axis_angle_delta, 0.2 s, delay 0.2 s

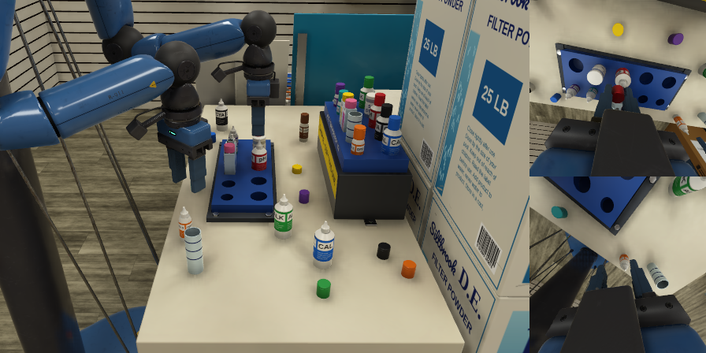R 253 -144 121, 1 2 -100, 61 -79 -1, 44. L 426 52 128, 0 1 -100, -20 -98 -1, 22. Base. Camera 235 -916 566, 18 85 -50, 98 -20 1

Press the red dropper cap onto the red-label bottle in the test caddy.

right position: -1.3 -2.7 -2.1; rotation: -0.23 0.15 -0.96 4.2
left position: 0.0 -1.1 0.0; rotation: -1.00 0.03 0.07 0.4; gripper: 0.0
base: 0.0 0.0 0.0
